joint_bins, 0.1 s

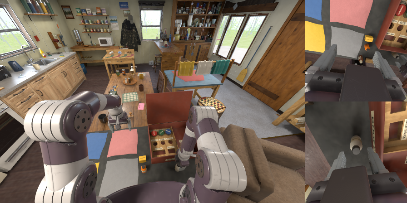R joints 12 16 56 113 0 -4 -102, 275 -236 106, 0 0 -100, 100 -1 0, 58. L joints -9 21 -3 109 0 52 9, 433 132 357, 0 0 -100, 0 -100 0, 94. Torso joints 808. Base. Camera 27 -11 895, 77 -10 -63, -13 -99 0

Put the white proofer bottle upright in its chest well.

128 137 130 122 128 123 128 145 128 128 128 128 128 128 128 255 128 128 128 128
